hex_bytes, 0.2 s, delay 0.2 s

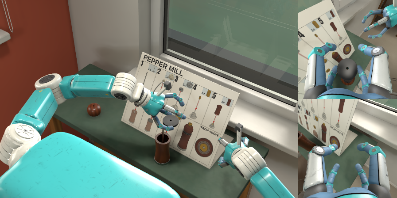R 270 959 827, -2 64 77, 72 54 -43, 66, tips 0 -40 123, 40 0 123, 0 39 123, -39 0 123. L 91 894 925, 79 61 2, 45 -55 -70, 73, tips 0 43 123, 43 0 123, 0 -44 123, -44 0 123. Camera 1121, 0 66 75, 100 0 0

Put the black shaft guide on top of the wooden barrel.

8008008008008008007A48008008008008008008008008008008008007DD7DD7DD8008008008AC800800800800800800800800800800800800
